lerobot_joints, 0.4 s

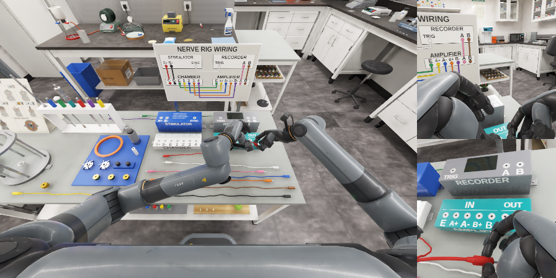R joints 7 54 -15 113 75 -70 56, 497 -216 127, -34 69 -64, 85 -6 -53, 0, tips 16 34 107, 25 55 108, 6 45 63, -14 42 57. L joints 28 21 -63 114 -12 -57 94, 491 -155 213, 21 -64 -74, -96 2 -28, 27, tips 17 -25 124, 26 -69 125, 6 -68 125, -13 -40 67. Torso joints 715. Base. Head 0 52. Camera 125 0 663, 62 0 -79, 0 -100 0
{"right_j1.pos": 6.8, "right_j2.pos": 54.0, "right_j3.pos": -14.7, "right_j4.pos": 113.0, "right_j5.pos": 75.3, "right_j6.pos": -70.2, "right_j7.pos": 55.6, "right_grip.pos": 0, "right_thumb_x.pos": 15.7, "right_thumb_y.pos": 34.4, "right_thumb_z.pos": 106.9, "right_index_x.pos": 24.7, "right_index_y.pos": 54.8, "right_index_z.pos": 108.5, "right_middle_x.pos": 5.6, "right_middle_y.pos": 44.8, "right_middle_z.pos": 63.2, "right_ring_x.pos": -13.5, "right_ring_y.pos": 42.4, "right_ring_z.pos": 56.8, "left_j1.pos": 28.0, "left_j2.pos": 21.1, "left_j3.pos": -63.0, "left_j4.pos": 113.7, "left_j5.pos": -12.3, "left_j6.pos": -56.8, "left_j7.pos": 94.5, "left_grip.pos": 28, "left_thumb_x.pos": 16.6, "left_thumb_y.pos": -25.0, "left_thumb_z.pos": 123.7, "left_index_x.pos": 25.5, "left_index_y.pos": -68.8, "left_index_z.pos": 124.7, "left_middle_x.pos": 5.6, "left_middle_y.pos": -68.4, "left_middle_z.pos": 124.7, "left_ring_x.pos": -13.1, "left_ring_y.pos": -40.3, "left_ring_z.pos": 66.6, "t1.pos": 715.4, "forward.pos": 0.0, "left.pos": 0.0, "turn_left.pos": 0.0, "pan.pos": 0.0, "tilt.pos": 51.9}

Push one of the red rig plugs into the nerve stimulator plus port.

{"right_j1.pos": 6.5, "right_j2.pos": 53.4, "right_j3.pos": -14.1, "right_j4.pos": 112.9, "right_j5.pos": 77.3, "right_j6.pos": -70.4, "right_j7.pos": 55.5, "right_grip.pos": 0, "right_thumb_x.pos": 18.2, "right_thumb_y.pos": 43.0, "right_thumb_z.pos": 102.9, "right_index_x.pos": 23.7, "right_index_y.pos": 47.0, "right_index_z.pos": 103.8, "right_middle_x.pos": 5.6, "right_middle_y.pos": 44.8, "right_middle_z.pos": 63.6, "right_ring_x.pos": -13.3, "right_ring_y.pos": 42.0, "right_ring_z.pos": 57.1, "left_j1.pos": 27.0, "left_j2.pos": 15.6, "left_j3.pos": -65.3, "left_j4.pos": 105.0, "left_j5.pos": -17.8, "left_j6.pos": -53.1, "left_j7.pos": 97.2, "left_grip.pos": 28, "left_thumb_x.pos": 16.6, "left_thumb_y.pos": -24.9, "left_thumb_z.pos": 124.0, "left_index_x.pos": 25.1, "left_index_y.pos": -68.2, "left_index_z.pos": 124.7, "left_middle_x.pos": 5.6, "left_middle_y.pos": -68.4, "left_middle_z.pos": 125.0, "left_ring_x.pos": -13.1, "left_ring_y.pos": -40.2, "left_ring_z.pos": 66.4, "t1.pos": 715.5, "forward.pos": 0.2, "left.pos": 0.0, "turn_left.pos": 0.0, "pan.pos": 0.0, "tilt.pos": 51.9}
